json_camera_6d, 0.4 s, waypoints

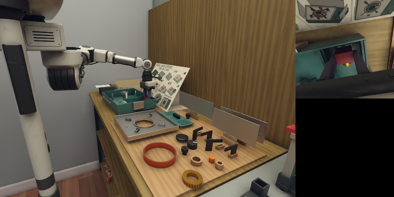R -3 2 1048, 0 96 30, 50 26 -83, 39. Base. Camera 1217, 1 -96 -29
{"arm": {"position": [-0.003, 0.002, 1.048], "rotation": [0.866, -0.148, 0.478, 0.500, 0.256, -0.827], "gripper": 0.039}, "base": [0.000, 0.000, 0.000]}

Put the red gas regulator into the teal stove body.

{"arm": {"position": [-0.003, 0.010, 1.051], "rotation": [0.866, -0.148, 0.478, 0.501, 0.255, -0.827], "gripper": 0.054}, "base": [0.000, 0.000, 0.000]}
